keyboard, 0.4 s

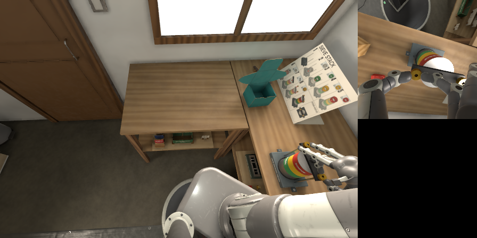R 580 668 101, -3 100 9, -25 -9 96, 20, tips 0 -25 158, 30 123 159, 0 18 160, -30 122 159. Base. Camera 875, 0 88 48, 100 0 0

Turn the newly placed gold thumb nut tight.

> d1 s1 e40 x15 thumb 0 3 -1 index 0 -9 7 middle 0 -6 -3 ring 0 -9 6
